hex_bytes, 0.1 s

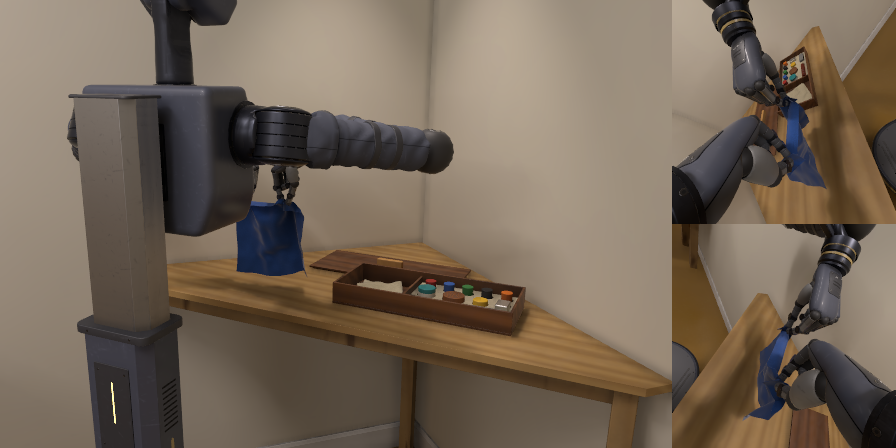R -126 299 1484, 0 100 0, -82 0 57, 0, tips 15 40 123, 16 55 124, 7 45 62, -10 43 56, -22 42 51. L -242 300 1534, 0 100 0, -100 0 7, 0, tips 16 -41 122, 17 -55 123, 7 -45 63, -10 -43 56, -22 -41 51. Base. Camera 550, 0 24 97, 100 -1 0

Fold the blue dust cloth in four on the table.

8037F57EB800800800FFF8008008008008008008008008008008008008008008007FB7FE7F1800800800FFF800800800800800800800800800800800800800800800800800800
